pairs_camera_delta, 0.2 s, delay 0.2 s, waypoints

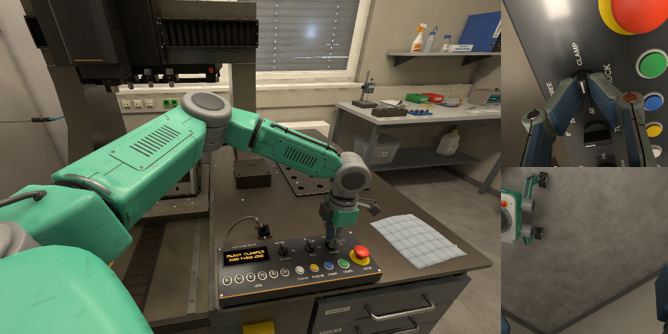R 560 225 -109, 0 88 48, 71 34 -62, 116. L 222 201 580, 0 88 48, 15 47 -87, 9. Base. Head 45 28. Camera 468, 0 -88 -48

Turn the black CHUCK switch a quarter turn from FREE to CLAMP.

R: position x=-1 y=+0 z=+0 rotation rx=+0.0 ry=+0.0 rz=-0.1 | L: position x=+0 y=-1 z=+0 rotation rx=+0.0 ry=+0.2 rz=+0.2 grip=+37 | base forward=+0 left=+0 turn_left=+0.0 | head pan=-0.1 tilt=+0.0
